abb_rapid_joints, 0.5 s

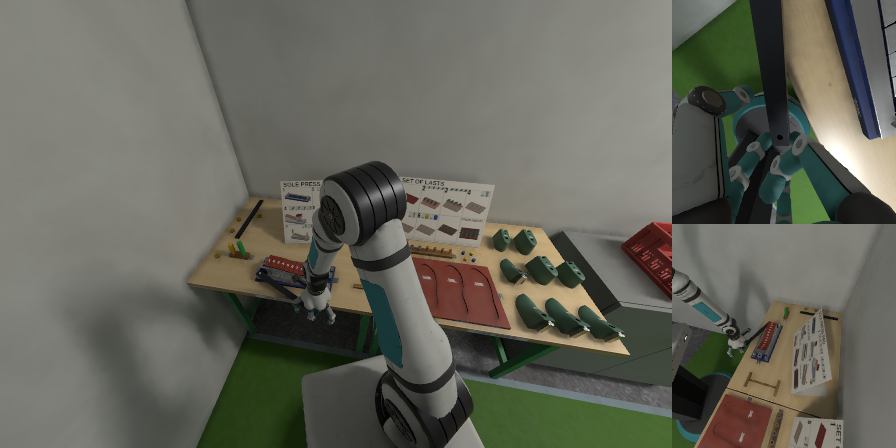R joints -21 30 130 14 20 111, 415 155 815, -2 8 -100, -23 -97 -7, 81, tips 0 -66 146, -20 7 93, 8 11 150, -39 53 146, -21 -7 152. Torso joints 683. Base. Camera 23 169 1634, 70 -16 -69, -23 -97 0
MoveAbsJ [-20.6,30.3,130.2,14.1,19.6,110.8], vmax, fine, tool0;
g_MoveTo 80.9;
Set_thumb [0.0,-65.6,146.5];
Set_index [-19.8,6.6,93.1];
Set_middle [8.3,11.5,149.9];
Set_ring [-38.5,53.1,146.3];
Set_little [-21.2,-6.6,152.3];
Set_torso [683.1];
Set_base [0.0,0.0,0.0];

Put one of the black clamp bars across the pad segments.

MoveAbsJ [-13.2,24.7,128.0,16.4,27.2,92.5], vmax, fine, tool0;
g_MoveTo 65.7;
Set_thumb [0.0,-65.8,146.4];
Set_index [-19.8,6.6,93.3];
Set_middle [2.1,5.7,145.8];
Set_ring [-38.8,53.3,146.3];
Set_little [-11.3,-1.3,148.0];
